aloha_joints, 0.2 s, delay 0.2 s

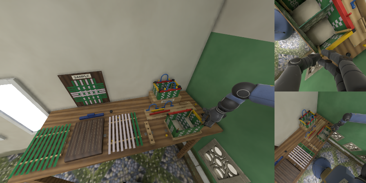R joints 113 81 -126 124 -71 -11 157, 557 -530 172, 14 -2 -99, 89 -44 13, 0, tips 0 -9 176, 15 12 178, -15 2 174. Torso joints 802. Base. Camera 139 -7 827, 76 3 -64, 4 -100 -1
[1.971, 1.412, -2.208, 2.171, -1.242, -0.197, 2.738, 0.00, 0.000, -0.009, 0.176, 0.015, 0.012, 0.178, -0.015, 0.002, 0.174, 0.802, 0.000, 0.000, 0.000]

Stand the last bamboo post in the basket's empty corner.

[1.916, 1.416, -2.156, 2.167, -1.244, -0.205, 2.732, 0.00, 0.000, 0.005, 0.169, 0.015, -0.008, 0.169, -0.015, -0.003, 0.172, 0.801, 0.000, 0.000, 0.000]
